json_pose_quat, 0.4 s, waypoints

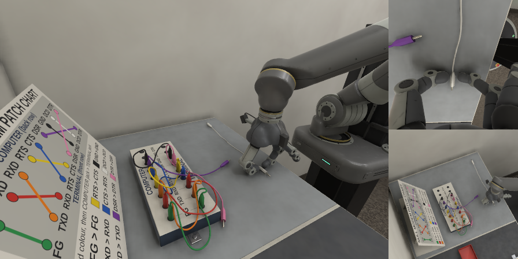R 422 77 826, -5 -3 -100, -98 -19 6, 17, tips 0 -22 157, 30 125 157, 0 19 160, -30 124 157. Base. Camera 766 480 1213, -26 -85 -46, -96 29 1
{"arm": {"position": [0.422, 0.077, 0.826], "rotation": [0.029, 0.770, -0.637, -0.011], "gripper": 0.017, "thumb": [0.000, -0.022, 0.157], "index": [0.030, 0.125, 0.157], "middle": [0.000, 0.019, 0.160], "ring": [-0.030, 0.124, 0.157]}, "base": [0.000, 0.000, 0.000]}

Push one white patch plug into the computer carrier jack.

{"arm": {"position": [0.421, 0.077, 0.825], "rotation": [0.029, 0.771, -0.637, -0.011], "gripper": 0.008, "thumb": [0.000, -0.017, 0.158], "middle": [0.000, 0.014, 0.160], "ring": [-0.030, 0.125, 0.156]}}
